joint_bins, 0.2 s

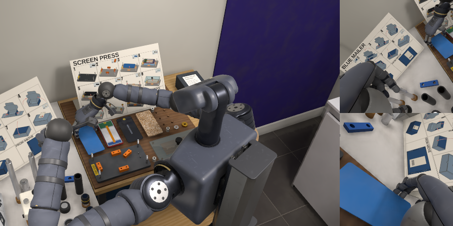R joints 64 10 -61 62 74 -63 -34, 635 37 40, 6 0 -100, 29 96 2, 69, tips 15 5 124, 23 89 125, 6 89 125, -10 40 60, -21 40 54. L joints 128 84 -91 127 97 -85 32, 400 310 321, -1 0 -100, -97 25 0, 14, tips 15 -27 124, 15 -67 125, 6 -43 74, -10 -40 66, -21 -39 60. Torso joints 639. Base. Camera -383 739 1311, 46 -57 -68, -73 -67 7

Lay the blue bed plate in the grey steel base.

132 138 125 156 109 126 180 145 128 128 128 128 128 128 128 128 128 128 128 127 128 128 127 128 128 128 128 128 128 128 36 128 128 128 128 128 128 128 128 128 128 128 128 128 128 128 128 128 128 128
